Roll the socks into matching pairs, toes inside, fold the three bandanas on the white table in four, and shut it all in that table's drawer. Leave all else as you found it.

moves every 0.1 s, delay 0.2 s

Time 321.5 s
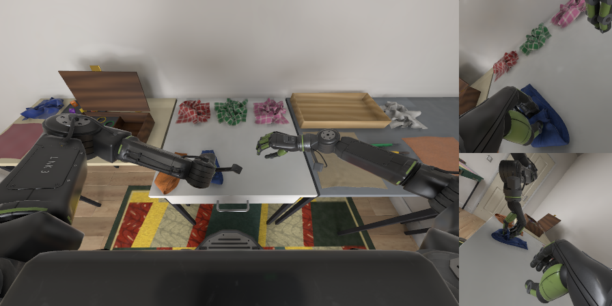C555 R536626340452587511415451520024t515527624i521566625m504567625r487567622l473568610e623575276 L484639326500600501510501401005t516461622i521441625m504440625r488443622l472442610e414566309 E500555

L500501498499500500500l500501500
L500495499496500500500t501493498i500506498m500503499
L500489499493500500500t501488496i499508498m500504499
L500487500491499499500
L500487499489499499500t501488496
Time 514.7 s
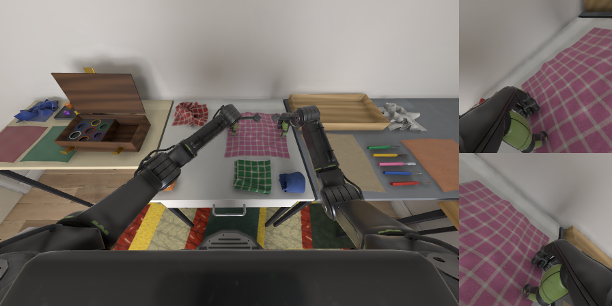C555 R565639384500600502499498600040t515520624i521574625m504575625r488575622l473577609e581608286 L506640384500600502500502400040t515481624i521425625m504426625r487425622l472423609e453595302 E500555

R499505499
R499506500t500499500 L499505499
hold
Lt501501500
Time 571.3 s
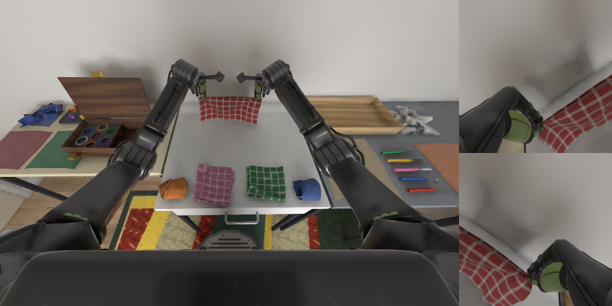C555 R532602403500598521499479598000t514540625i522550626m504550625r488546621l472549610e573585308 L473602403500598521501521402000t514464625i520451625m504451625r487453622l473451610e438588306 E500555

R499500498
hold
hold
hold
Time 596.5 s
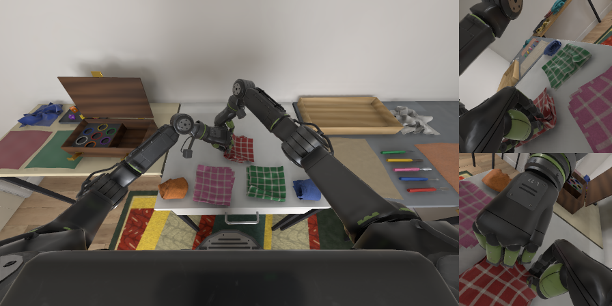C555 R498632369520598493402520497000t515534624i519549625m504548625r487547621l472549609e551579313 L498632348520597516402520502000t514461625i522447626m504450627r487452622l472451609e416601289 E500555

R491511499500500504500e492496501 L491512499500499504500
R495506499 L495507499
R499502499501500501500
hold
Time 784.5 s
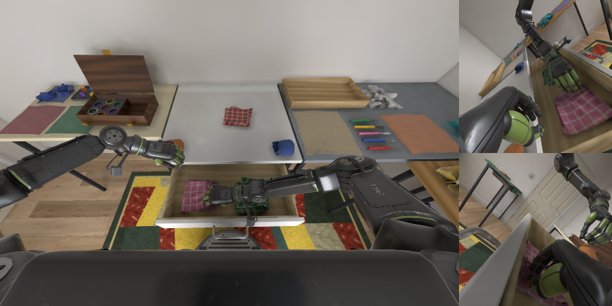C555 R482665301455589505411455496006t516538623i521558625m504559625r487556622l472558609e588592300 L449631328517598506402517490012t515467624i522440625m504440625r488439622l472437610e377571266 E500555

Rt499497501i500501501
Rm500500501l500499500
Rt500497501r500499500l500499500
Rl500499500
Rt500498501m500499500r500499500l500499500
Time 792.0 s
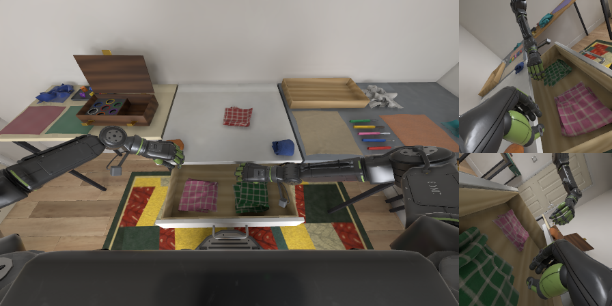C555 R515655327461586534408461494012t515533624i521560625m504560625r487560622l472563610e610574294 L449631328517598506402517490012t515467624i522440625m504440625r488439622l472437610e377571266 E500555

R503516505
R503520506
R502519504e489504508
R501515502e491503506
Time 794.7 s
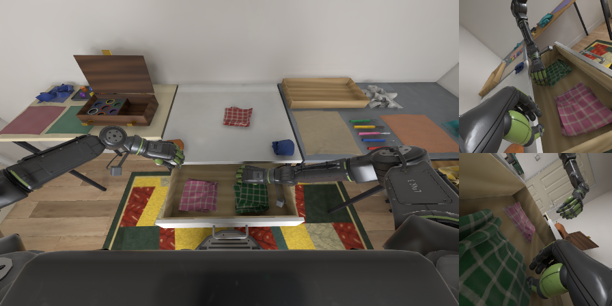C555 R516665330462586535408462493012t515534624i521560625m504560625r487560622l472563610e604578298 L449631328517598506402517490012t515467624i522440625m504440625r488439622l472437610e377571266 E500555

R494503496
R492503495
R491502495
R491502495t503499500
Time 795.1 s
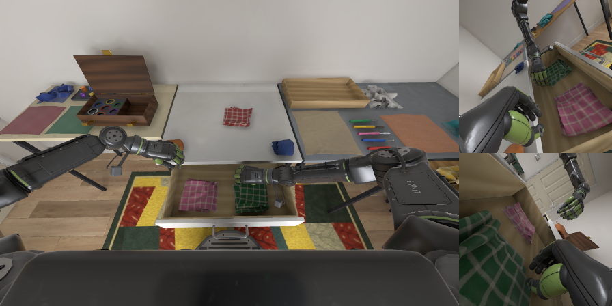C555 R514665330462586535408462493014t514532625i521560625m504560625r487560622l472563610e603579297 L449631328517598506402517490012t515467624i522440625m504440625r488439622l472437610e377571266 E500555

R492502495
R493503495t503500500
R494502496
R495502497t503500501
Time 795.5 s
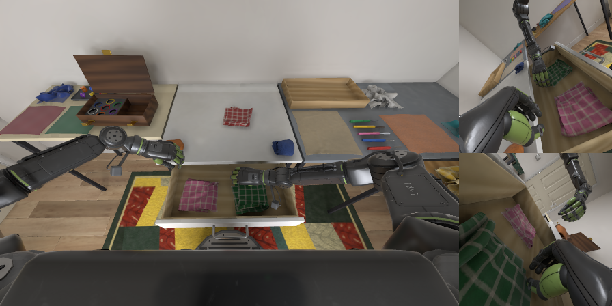C555 R511665328462586535408462493014t515532624i521560625m504560625r487560622l472563610e603581297 L449631328517598506402517491012t515467624i522440625m504440625r488439622l472437610e377571266 E500555

R495502497t503500501
Rt503501500
R498503497
Rt502500500
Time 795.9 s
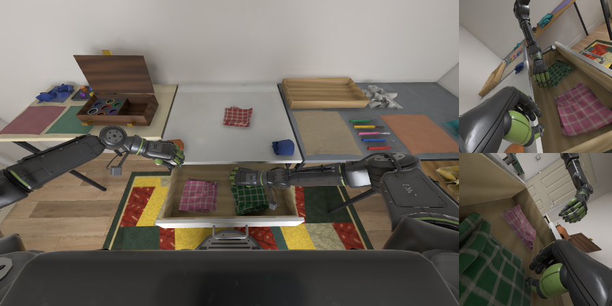C555 R509665328462586535408462493013t515533625i521560625m504560625r487560622l472563610e602583296 L449631328517598506402517490012t515467624i522440625m504440625r488439622l472437610e377571266 E500555

hold
hold
R501496500498499497500t502489500i500508500m500508500r500508500l500508500
R502491500497499494500t501488500
R504490501496499491500
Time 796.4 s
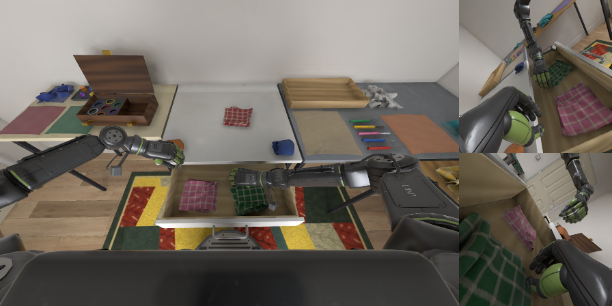C555 R508665327462586535408462493012t516534624i521560625m504560625r487560622l472563610e602583296 L449631328517598506402517490012t515467624i522440625m504440625r488439622l472437610e377571266 E500555

R506494501496500489500t498498500
R509497502496500488500
R511500501495499487500t499502500
R510501501496499487500
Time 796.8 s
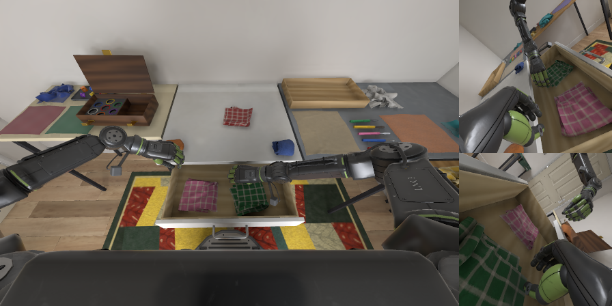C555 R510662328473592530404474493031t516523624i521568625m504568625r487568622l472571610e602576300 L449631328517598506402517490012t515467624i522440625m504440625r488439622l472437610e377571266 E500555

R507503501497500488500
R505507500498500491500
R503509500499499493500
hold
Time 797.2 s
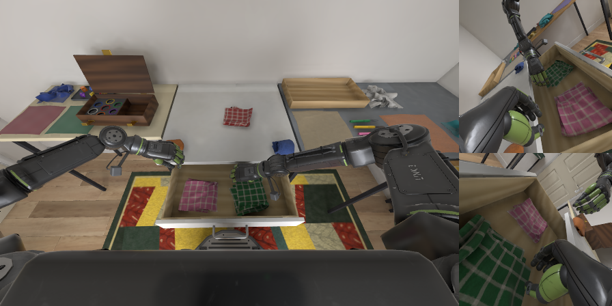C555 R515663328491597524401492494029t516525624i521568625m504568625r487568622l472571609e598568305 L449631328517598506402517490012t515467624i522440625m504440625r488439622l472437610e377571266 E500555

R500502499
hold
hold
R501503498501500500500
R501505498
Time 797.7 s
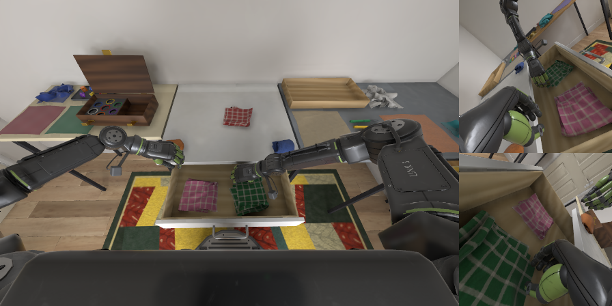C555 R516665328497597523400498493029t516525624i521568625m504568625r487568622l472571610e595567307 L449631328517598506402517490012t515467624i522440625m504440625r488439622l472437610e377571266 E500555

R501505499
R500503500
hold
hold
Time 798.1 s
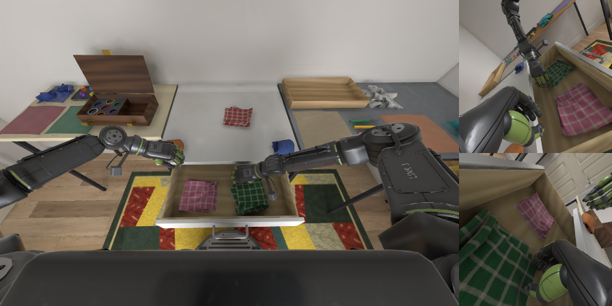C555 R516666328497597524400498493029t516525624i521568625m504568625r487568622l472571609e596569307 L449631328517598506402517490012t515467624i522440625m504440625r488439622l472437610e377571266 E500555

R501501499
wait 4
R500503500
R500504500
R501505500
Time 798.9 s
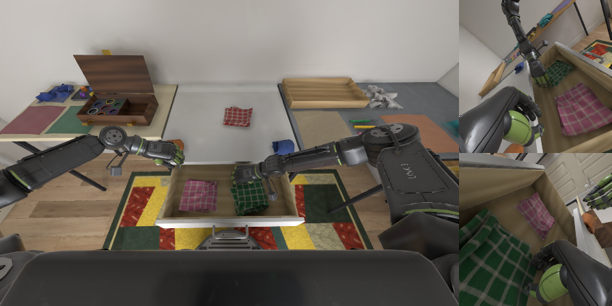C555 R516666328496597524400498493029t516525624i521568625m504568625r487568622l472571609e596569306 L449631328517598506402517490012t515467624i522440625m504440625r488439622l472437610e377571266 E500555

hold
hold
R502504500t499501500
Ri500502501
hold
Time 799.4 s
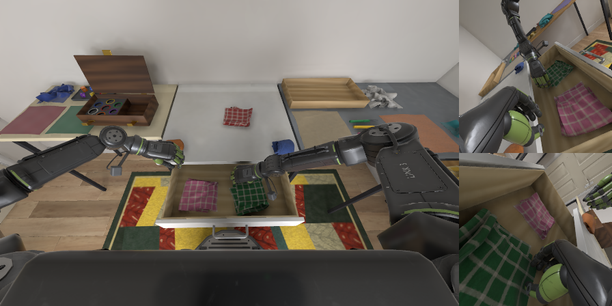C555 R516667329496597524400498493028t515525624i521567625m504568625r487568622l472571609e595569307 L449631329517598506402517490012t515467624i522440625m504440625r488439622l472437610e377571266 E500555

Rt500501500
hold
Ri500503501
hold
Rt500499500
R502504500500500501500
Ri501504501
hold
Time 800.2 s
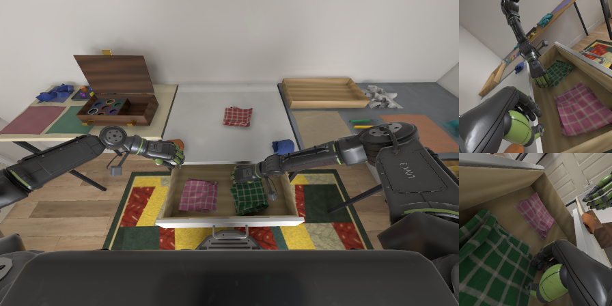C555 R516666329496597524400497493028t515526624i521567625m504568625r487568622l472571609e595569307 L449631328517598506402517491012t515467624i522440625m504440625r488439622l472437610e377571266 E500555

hold
Ri500504501
hold
Rt501499500
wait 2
R501503499500500500500t500504500i500496500m500495500r500495500l500495500
Ri500495500
R501504499t500504500i500494500r500495500l500495500
R502504499501500500500t500504500i500493499m500495500r500495500l500494500
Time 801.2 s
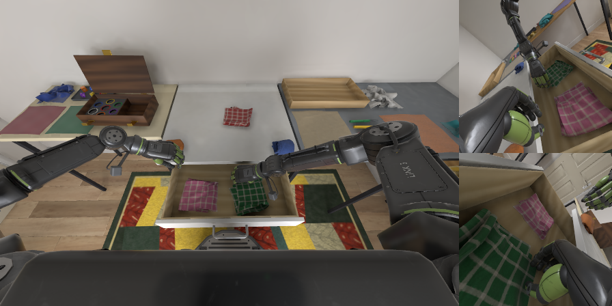C555 R516666329494597524400496493027t515526624i521567626m504568625r487568622l472570610e595568307 L449631328517598506402517490012t515467624i522440625m504440625r488439622l472437610e377571266 E500555

Ri500493499m500495500r500495500l500494500
R503505500t500503500i500493499m500495500r500495500l500494500
Rt500504500i500494500m500495500r500495500l500494500
Rt500504500i500495500m500495500r500495500l500494500
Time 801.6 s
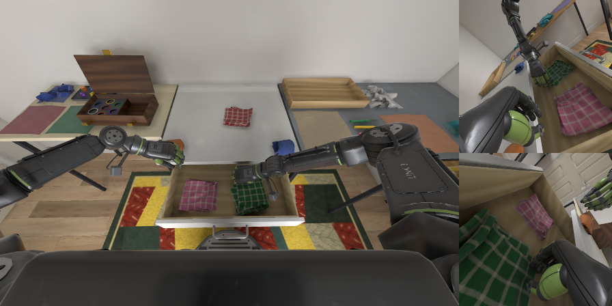C555 R516666329493597524400495493016t515531624i521562626m504561625r487561622l472562610e596569307 L449631328517598506402517490012t515467624i522440625m504440625r488439622l472437610e377571266 E500555

R503504499t500504500i500494500m500495500r500495500l500494500
Rt500504500i500493499m500495500r500495500l500494500
Rt500505500i500492499m500495500r500494500l500494499
Rt500505500i500491498m500495500r500494500
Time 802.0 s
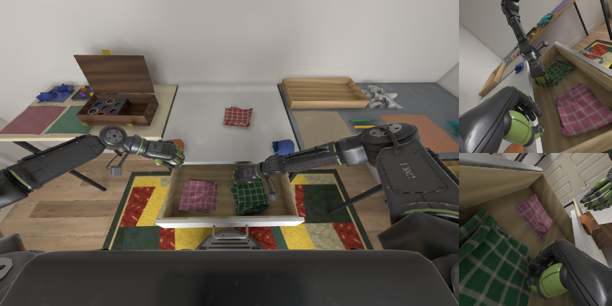C555 R515666329493597524400495493007t515535624i521559626m504555625r487555622l472555610e596569307 L449631328517598506402517490012t515467624i522440625m504440625r488439622l472437610e377571266 E500555

R503505499t500505500i500493499m500495500
Rt500505500i500493498m500496500l500499500
R503505499t500505500
Rt500506500
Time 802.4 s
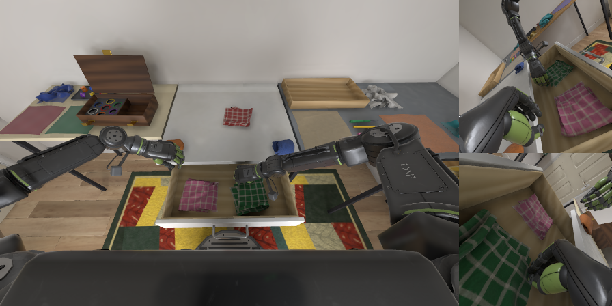C555 R515666329493597525400495493000t515540624i521552626m504549626r487548622l472549609e596569307 L449631328517598506402517491012t515467624i522440625m504440625r488439622l472437610e377571266 E500555

Rt500507499
Rt501508497i499495498m500497498
Rt501516494i498490496m501495497
Rt502521492i498487495m501494497
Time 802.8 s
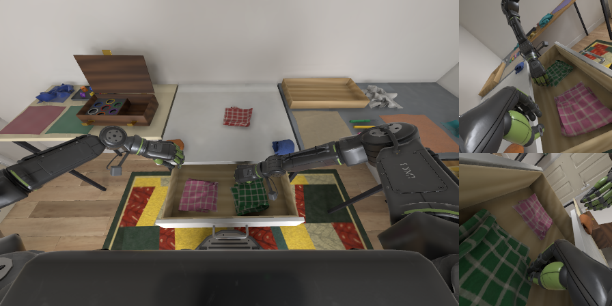C555 R515666329493597525400495493000t515541626i522551626m504548626r487547622l472549609e595569307 L449631328517598506402517491012t515467624i522440625m504440625r488439622l472437610e377571266 E500555

hold
R503505499
hold
R503504498
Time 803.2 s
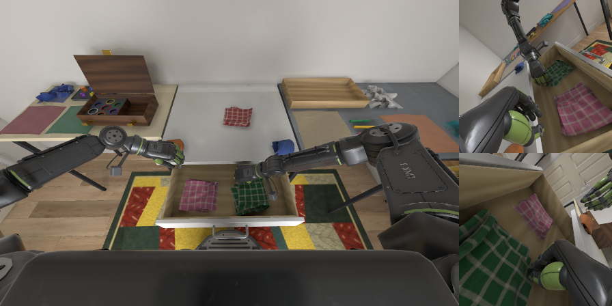C555 R516666329493597525400495493000t515544625i521551626m504547626r487547622l472549609e595569307 L449631328517598506402517490012t515467624i522440625m504440625r488439622l472437610e377571266 E500555

R503499497499500500500
R503494496
R501489497
R502488497500500501500
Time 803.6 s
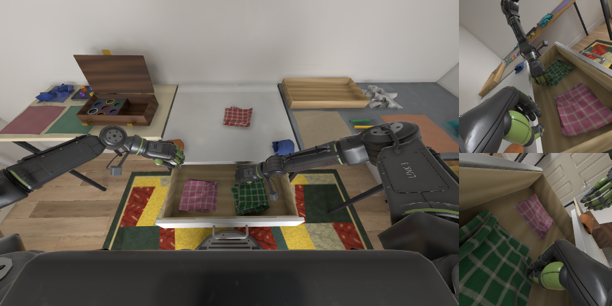C555 R516666328493597524400495493000t514544625i522551626m504547626r487547622l472549609e596568307 L449631328517598506402517490012t515467624i522440625m504440625r488439622l472437610e377571266 E500555

R501489496
R501491496
R501494498t501499499i499500499m500503499r500504500l500504500
Rt500498499i500501500
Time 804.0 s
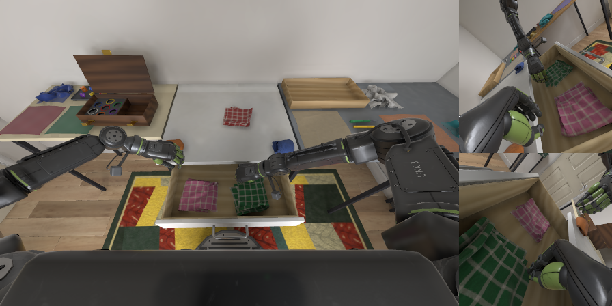C555 R516661327492597523400494493000t514544625i522551626m504547626r487547622l472549609e598565306 L449631328517598506402517490012t515467624i522440625m504440625r488439622l472437610e377571266 E500555

hold
Rt500503498i500497499
R499501499500499501500t500505499m500499500
R496501500501499504500t500502499i500499499m500502500r500502500l500503500
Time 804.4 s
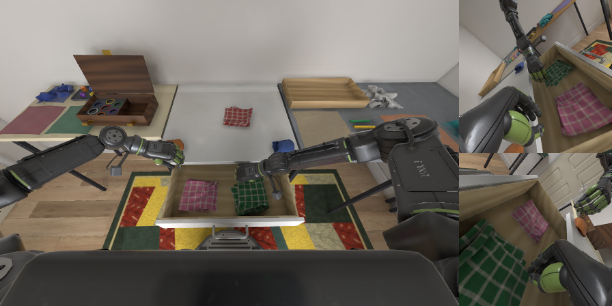C555 R517660327492597523400494493000t515542624i522552626m504550625r487551622l472552609e599564306 L449631328517598506402517490012t515467624i522440625m504440625r488439622l472437610e377571266 E500555

R492501501502500508500t500495500i500505500m500506500r500507500l500507500
R490503501502500511500t500490500i500508500m500506499r501507499l500509500
R489504501503500513500t501491501m500509501r500508500l500507500
R490505500504500515500i499505500m500506501r500505500l500504500
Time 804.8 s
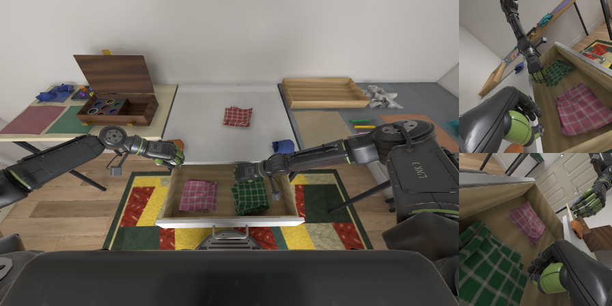C555 R514660327485596525401486492000t514541624i522554625m504554625r487555622l472557609e599566305 L449631328517598506402517490012t515467624i522440625m504440625r488439622l472437610e377571266 E500555

R493506500504500515500l500502500
R495508500503500511500m500501500
R497510499
R498511499500500502500
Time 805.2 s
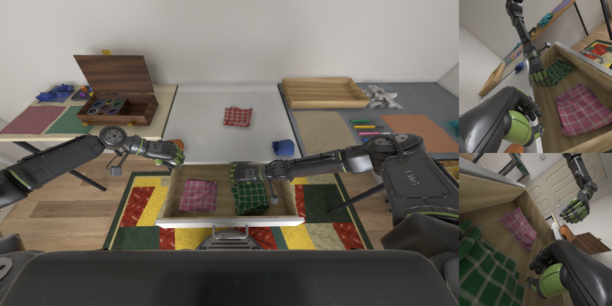C555 R509661328465589529406466491013t515533625i521560626m504561626r487561621l473563609e600573303 L449631328517598506402517490012t515467624i522440625m504440625r488439622l472437610e377571266 E500555

R499511500
hold
R501503499
hold
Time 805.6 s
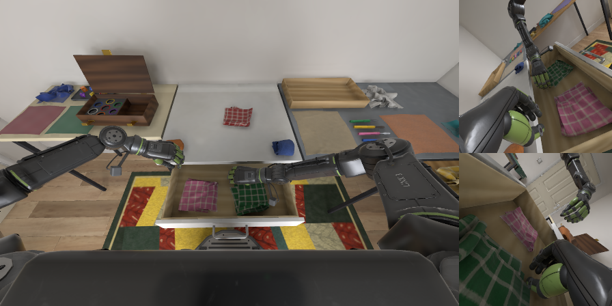C555 R508665328462588529407463491012t515534624i521561626m504560625r487561621l473563609e598577302 L449631328517598506402517490012t515467624i522440625m504440625r488439622l472437610e377571266 E500555

hold
hold
Rt501498500
R501502499
hold
hold
Rt501497501
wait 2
R500502499t502496501
R500502497
R499502495
R498502494
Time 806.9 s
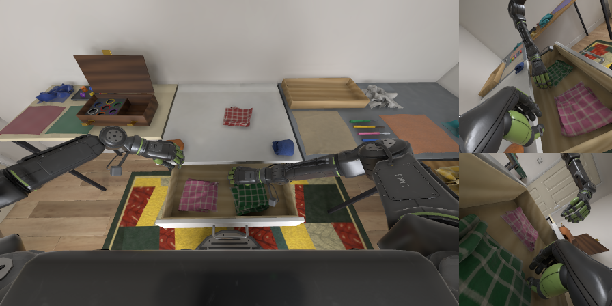C555 R508665328463588529407464490012t514534624i521561626m504560625r487561621l473563609e597578302 L449631328517598506402517491012t515467624i522440625m504440625r488439622l472437610e377571266 E500555

R497502492500500500500
R497502490t504497501
R497502490
R497502491
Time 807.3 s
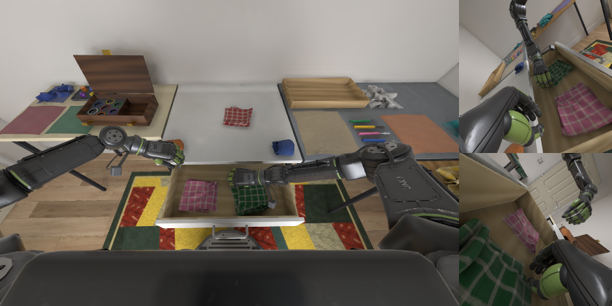C555 R507665326463588529407464490013t513533624i521561626m504560625r487561621l473563609e599579301 L449631328517598506402517490012t515467624i522440625m504440625r488439622l472437610e377571266 E500555

R498502493
R499502494t505498501
R499502495
hold
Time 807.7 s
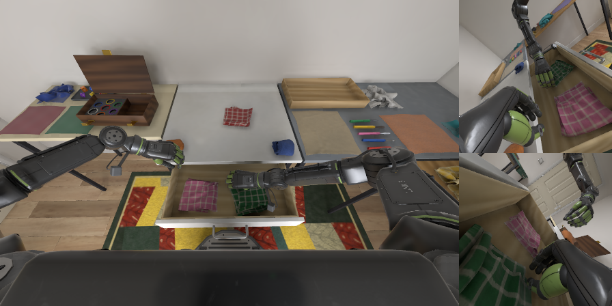C555 R506665323463588530407464490014t514532624i521561626m504560625r487561621l473563609e600581299 L449631328517598506402517490012t515467624i522440625m504440625r488439622l472437610e377571266 E500555

Rt505498501
hold
Rt505499500
R500501498
R500498497
R500493497
